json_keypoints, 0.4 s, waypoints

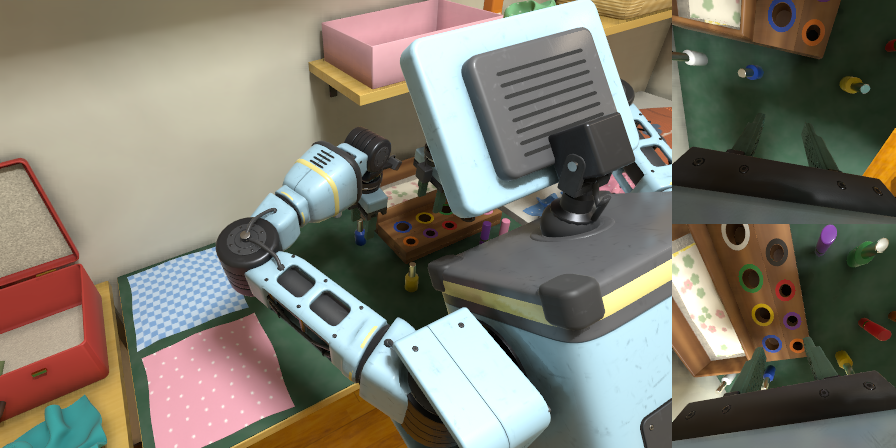R 535 -85 146, 15 1 -99, -99 2 -15, 53. L 537 99 147, 15 0 -99, -99 2 -15, 52. Base. Camera -128 461 762, 71 -32 -63, -46 -89 -7
{"right": {"points": [517.5, -85.7, 264.8, 570.9, -85.5, 151.3, 499.0, -84.4, 140.8]}, "left": {"points": [519.8, 99.4, 265.4, 501.6, 99.7, 141.5, 573.0, 98.5, 152.0]}, "base": [0.0, 0.0, 0.000]}

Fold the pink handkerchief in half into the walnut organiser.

{"right": {"points": [517.6, -85.8, 265.0, 570.9, -85.5, 151.5, 499.0, -84.4, 141.0]}, "left": {"points": [519.6, 99.4, 265.6, 501.3, 99.7, 141.6, 572.8, 98.6, 152.1]}, "base": [-8.0, 64.0, -0.003]}
